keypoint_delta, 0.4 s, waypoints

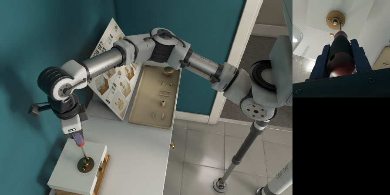R -217 636 392, 0 100 -1, -32 1 95, 33. Base. Camera 926, -1 76 65, 100 1 0

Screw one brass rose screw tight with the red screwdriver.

R499501499525500537477499467 B500500500
